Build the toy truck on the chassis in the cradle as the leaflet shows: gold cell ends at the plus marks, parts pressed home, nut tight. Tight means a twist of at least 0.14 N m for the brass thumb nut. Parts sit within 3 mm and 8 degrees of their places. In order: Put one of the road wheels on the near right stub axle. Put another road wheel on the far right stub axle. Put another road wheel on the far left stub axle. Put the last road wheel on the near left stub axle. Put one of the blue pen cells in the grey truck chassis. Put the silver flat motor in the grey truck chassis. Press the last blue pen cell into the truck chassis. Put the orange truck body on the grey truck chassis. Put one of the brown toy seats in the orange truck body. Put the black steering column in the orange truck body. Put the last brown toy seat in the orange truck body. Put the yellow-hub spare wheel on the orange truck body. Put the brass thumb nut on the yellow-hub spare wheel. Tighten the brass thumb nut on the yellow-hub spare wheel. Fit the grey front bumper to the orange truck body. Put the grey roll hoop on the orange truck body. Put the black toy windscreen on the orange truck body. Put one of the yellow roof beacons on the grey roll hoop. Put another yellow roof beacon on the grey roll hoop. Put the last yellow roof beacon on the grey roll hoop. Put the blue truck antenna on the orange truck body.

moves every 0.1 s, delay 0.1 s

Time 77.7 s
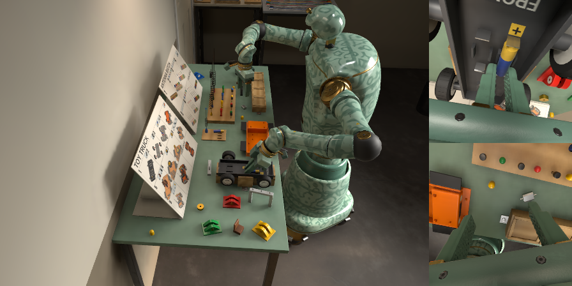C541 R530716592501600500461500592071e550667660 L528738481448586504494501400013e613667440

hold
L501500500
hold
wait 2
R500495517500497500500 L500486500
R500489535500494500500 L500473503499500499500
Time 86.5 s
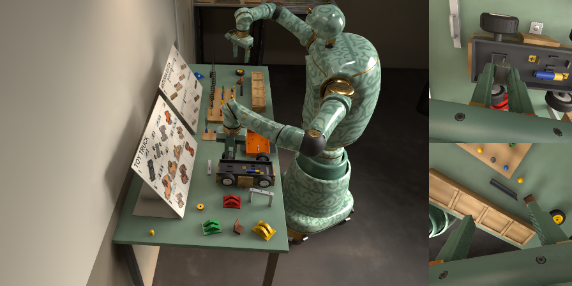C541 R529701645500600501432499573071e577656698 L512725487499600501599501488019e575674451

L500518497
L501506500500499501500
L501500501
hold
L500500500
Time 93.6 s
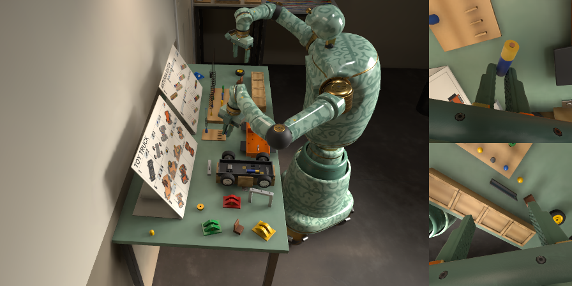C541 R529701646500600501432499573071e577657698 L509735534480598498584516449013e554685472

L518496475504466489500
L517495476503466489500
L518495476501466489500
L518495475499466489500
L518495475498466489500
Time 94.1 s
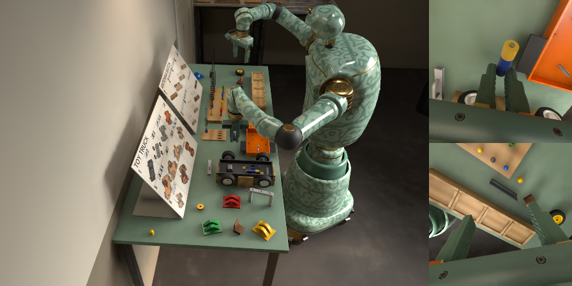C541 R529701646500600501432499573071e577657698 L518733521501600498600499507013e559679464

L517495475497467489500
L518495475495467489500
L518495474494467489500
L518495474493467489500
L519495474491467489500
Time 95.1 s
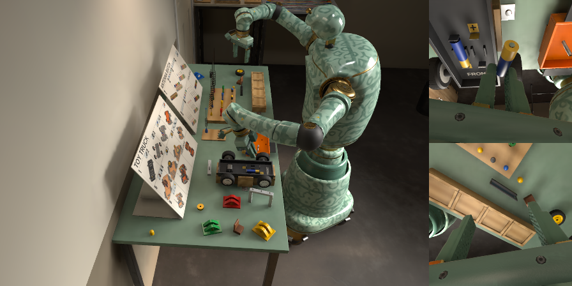C541 R529701645500600501432499573071e577657698 L538728493541591498527490596013e573669453

L512511482491483493500
L507509490495491496500
L503504496498497499500
hold
hold
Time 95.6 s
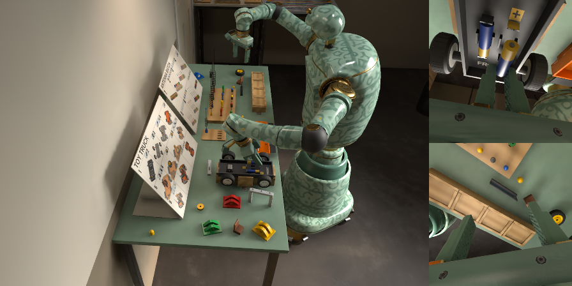C541 R529701646500600501432499573071e577657698 L542732487549587498505499600013e576670451

L500502500
L501504501500499500500
L501505501
L501506500
L500506499
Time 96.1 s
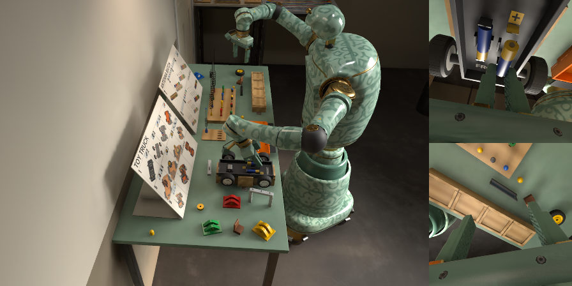C541 R529701646500600501432499573071e577657698 L542734487549587499504499600013e576670451

L500506500
L500507501
L501507500
L501506500
L501507499500500500500
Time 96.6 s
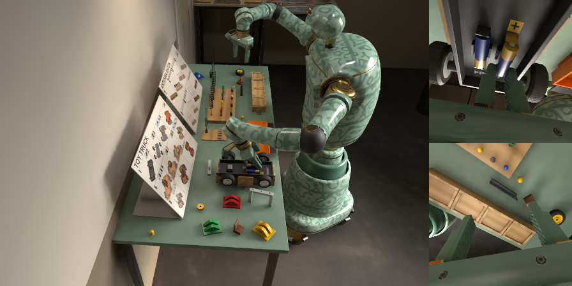C541 R530701646500600501432499573071e577657698 L542737487549587498504499600013e575671452

L501506499
L501505499
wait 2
L501501499
L501498499
L501495500
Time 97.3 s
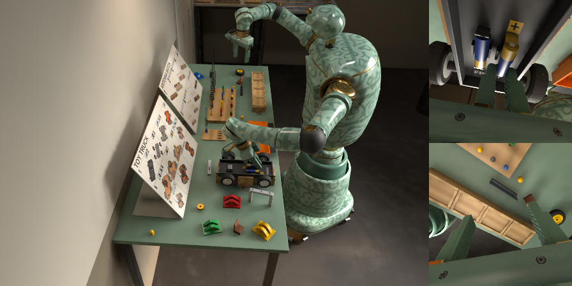C541 R530701646500600501432499573071e577657698 L542737487550587498505499600013e575671452

L501492500
L501491500
L501493500
L500496500
L500498500
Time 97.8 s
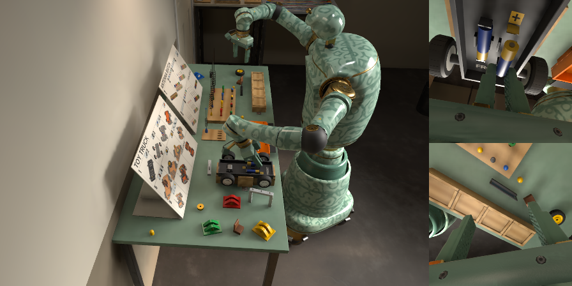C541 R529701646500600501432499573071e577657698 L542733487549587499504499600013e576670451

hold
hold
L501501500
L501502500500500499500
L500503500
L500503500
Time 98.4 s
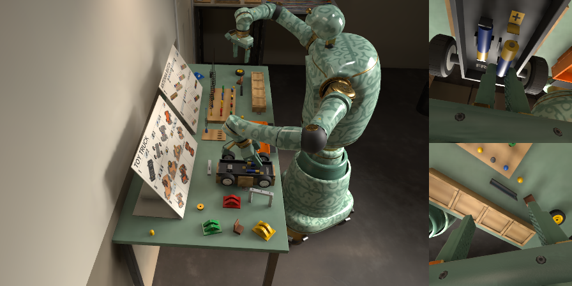C541 R529701646500600501432499573071e577657698 L542734487550586498504499600013e575670452

L501505500
L501506500
hold
hold
hold
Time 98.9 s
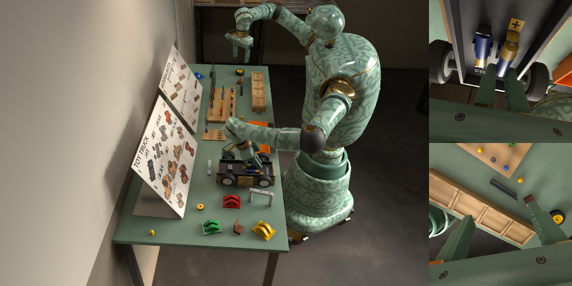C541 R529701646500600501432499573071e577657698 L542736487550586498504499600013e575671452

L501503500
L501506500
L500506500
L501507499
L501506499
L501505499
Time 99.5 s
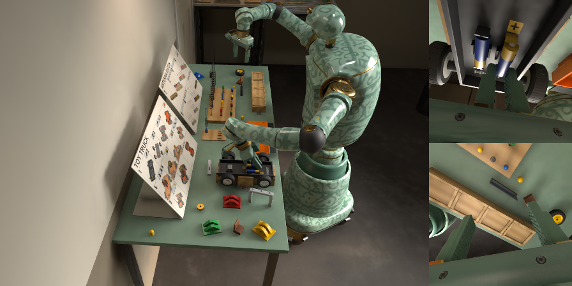C541 R530701646500600501432499573071e577657698 L542737487550586498505500600013e574671452

L501504499
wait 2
L501501499
L501498499
L501495499
L501492500
L501492501
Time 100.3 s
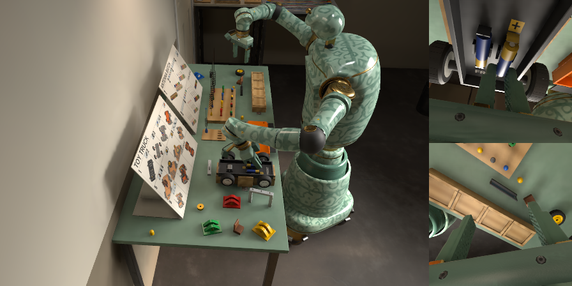C541 R529701645500600501432499573071e577657698 L542735487550587498504499600013e575671451

L500493500
L500495499
hold
hold
hold
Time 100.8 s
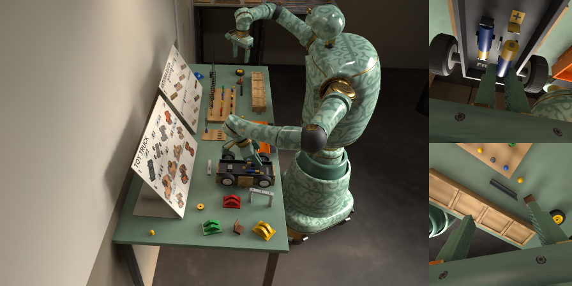C541 R529701646500600501432499573071e577657698 L542733487550586498504499600013e575670451

L501501501
L501503501
L501504500500500501500
L500504500
L500504500
L500505500
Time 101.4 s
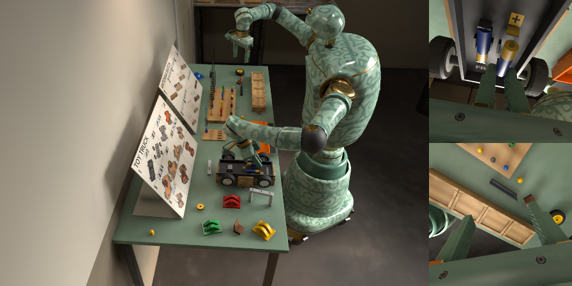C541 R529701646500600501432499573071e577657698 L542735487550587498504499600013e575671451

L501504500
hold
hold
hold
L500503500
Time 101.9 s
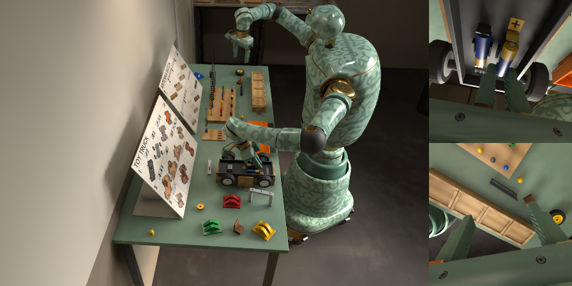C541 R529701646500600501432499573071e577657698 L542736487550587498504499600013e575671451

L500506500
L501506500
L501507500
L501506500
L501505499
L502504499
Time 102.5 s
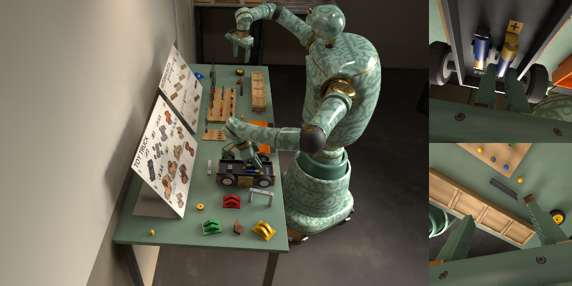C541 R530701646500600501432499573071e577657698 L542737487550587498505500600013e574672452

hold
hold
hold
L501501500
L501498500
L501495500
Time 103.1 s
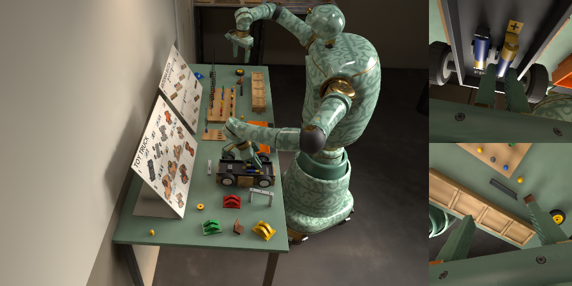C541 R529701646500600501432499573071e577657698 L542737487550587498505500600013e575672452

L501492500
L501492500
L501493500
L500495500
hold
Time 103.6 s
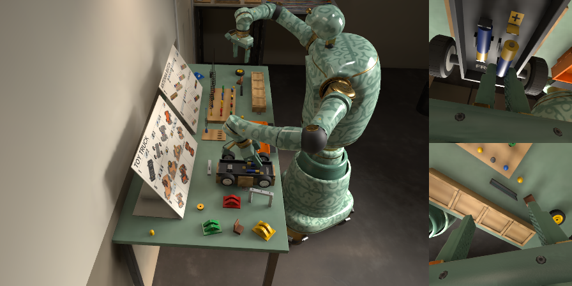C541 R529701646500600501432499573071e577657698 L542734487549587498504499600013e576670451

hold
L501500500
L501500500500500500507
L501503499
L500505499
L500506500
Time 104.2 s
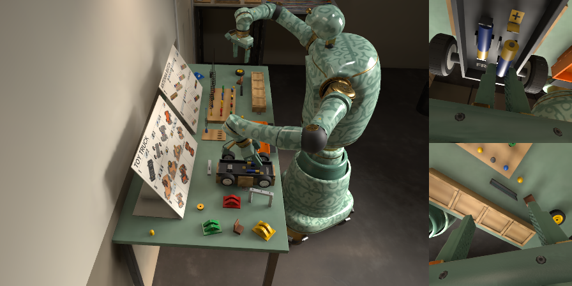C541 R529701646500600501432499573071e577657698 L542733487550587498504499600013e576670451

L500505500
L501504500
L501502500
L501501500
hold
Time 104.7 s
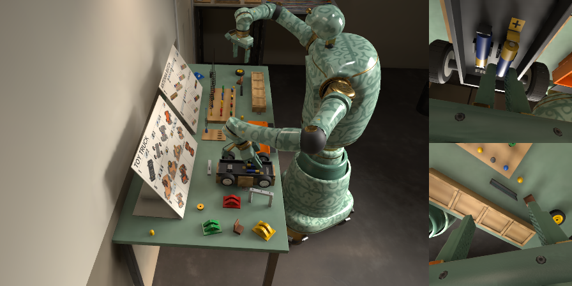C541 R529701646500600501432499573071e577657698 L542736487550587498504499600013e575671451

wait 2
L500500500
L500501500
L500502500
L501502500
L501502500
L501502500
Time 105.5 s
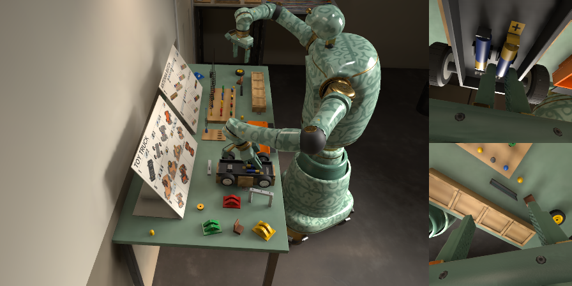C541 R529701646500600501432499573071e577657698 L542737487550587498504499600013e575672451

L500502500
hold
hold
hold
L501500500500500500510
L501500500500500500504
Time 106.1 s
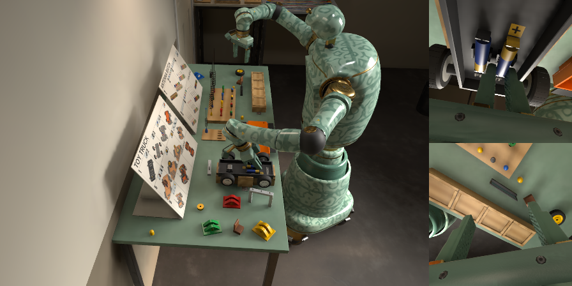C541 R529701646500600501432499573071e577657698 L542738487550587498504499600023e575672452

hold
hold
hold
L500500501
hold
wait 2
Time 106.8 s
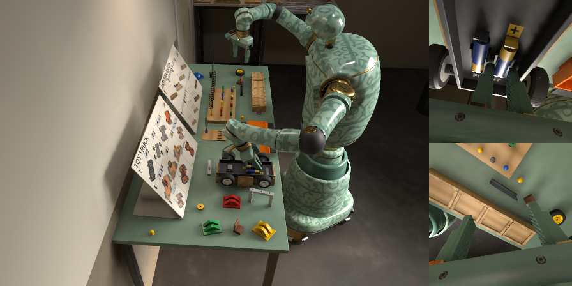C541 R529701646500600501432499573071e577657698 L542738487550587498504499600017e575672452

L501485499
L501471503501502500500
L502470519507512504500
L503478537513523508500
L504487545515529510500
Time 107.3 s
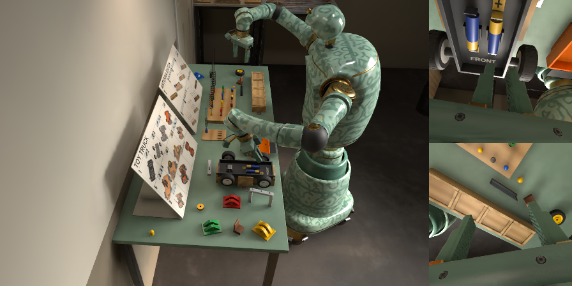C541 R530701645500600501432499573071e577657698 L543727494544590499521491597017e575669451

L504494545514531510500
L503498544513532510500
L503500543513533510500e485501511
L503501542512534511500
L503501542510534511500
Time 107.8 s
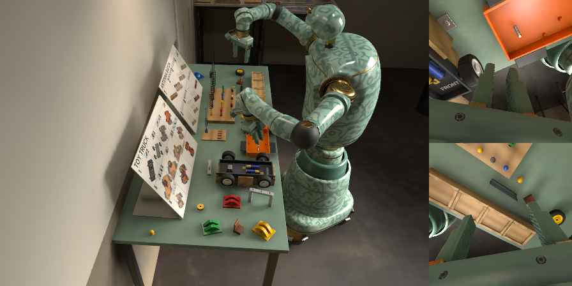C541 R529701646500600501432499573071e577656698 L544726515527596499569481570017e570669455

L503502543508534511500
L503503544507534511500
L504507546506534511500
L504512545505532511500
L503519534503525508500
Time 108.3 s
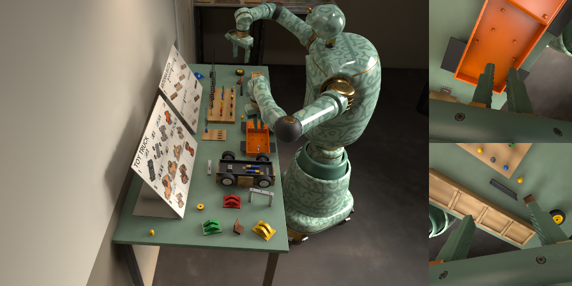C541 R530701646500600501432499573071e577656698 L546728538507600499599493514017e558672466

L502522520502517506500
L501516508501508503500
hold
hold
hold
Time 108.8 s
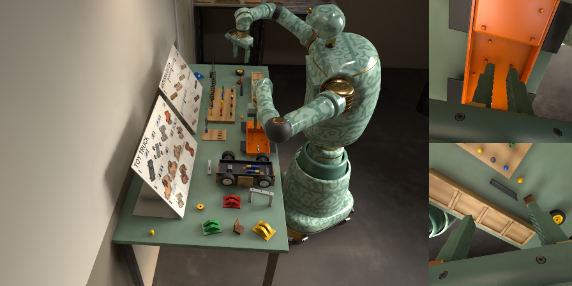C541 R529701645500600501432499573071e577656698 L546735545500600500600500494017e552679473

L500500500500500500540
L500500500500500500540
L501500500500500500540
L501499500500500500540
L501499500500500500540
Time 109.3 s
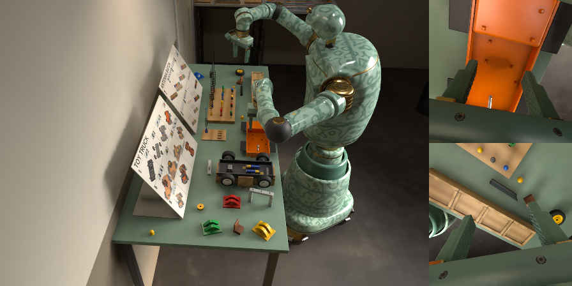C541 R529701646500600501432499573071e577656698 L546736545500600501600500494075e552679473

L500500500500500500520
L500500500
hold
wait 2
L501507499
L501520499500500501500
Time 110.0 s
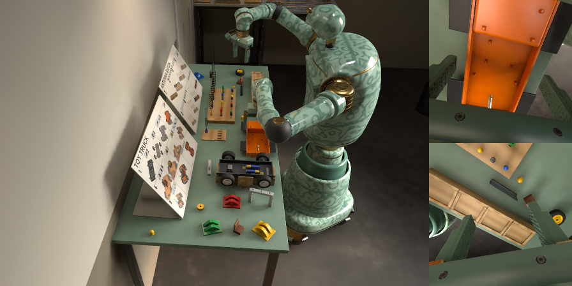C541 R529701646500600501432499573071e577656698 L546736545500600501600500494110e552679473

L501530499
L501531500
L500522500
L501510500
hold
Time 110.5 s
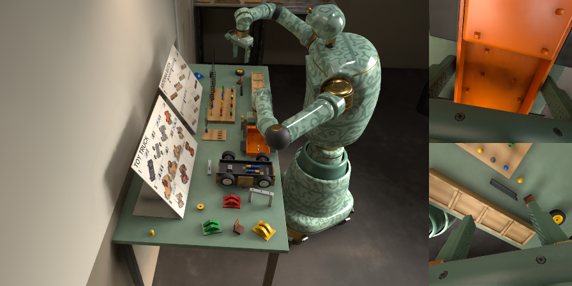C541 R529701646500600501432499573071e577656698 L546748545500600500600500494110e553687473

hold
hold
L500499500500501500460
L500499500500501500460
L500500500500500500460
